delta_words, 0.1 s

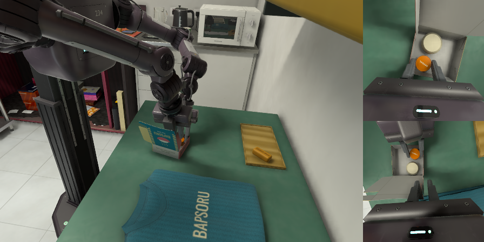R 4 438 612, 16 94 30, 95 -6 -30, 18. L 17 537 719, -9 93 -36, -97 0 25, 37. Base. Camera 568, 2 53 84, 100 -4 0

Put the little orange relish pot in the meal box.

R right 2 tipaway 1 cw 8 tipleft 3 L down 6 close 2 B500500500
